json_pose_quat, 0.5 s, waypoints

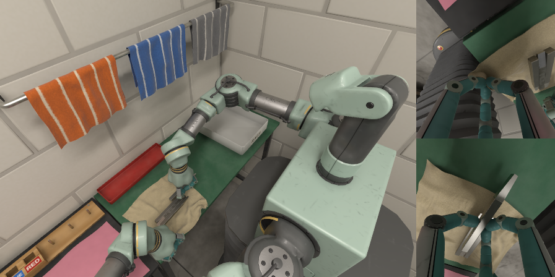R 430 74 858, 0 0 -100, -100 -1 0, 8, tips 0 -20 132, 6 5 132, -6 5 132. L 317 237 849, -5 -37 -93, 100 -2 -4, 0, tips 0 9 144, 5 -3 142, -5 -3 141. Base. Camera 49 362 1625, 45 -53 -72, -78 -62 -3
{"right": {"position": [0.430, 0.074, 0.858], "rotation": [0.001, -0.710, 0.704, 0.000], "gripper": 0.008, "thumb": [0.000, -0.020, 0.132], "index": [0.006, 0.005, 0.132], "middle": [-0.006, 0.005, 0.132]}, "left": {"position": [0.317, 0.237, 0.849], "rotation": [0.119, 0.698, 0.689, -0.151], "gripper": 0.000, "thumb": [0.000, 0.009, 0.144], "index": [0.005, -0.003, 0.142], "middle": [-0.005, -0.003, 0.141]}, "base": [0.000, 0.000, 0.000]}

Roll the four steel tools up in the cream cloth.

{"right": {"position": [0.422, 0.126, 0.858], "rotation": [0.000, -0.713, 0.701, 0.001], "gripper": 0.000, "thumb": [0.000, -0.015, 0.129], "index": [0.000, 0.000, 0.127], "middle": [-0.001, 0.000, 0.127]}, "left": {"gripper": 0.027, "thumb": [0.000, -0.014, 0.127], "index": [-0.022, 0.012, 0.117], "middle": [0.021, 0.012, 0.117]}}
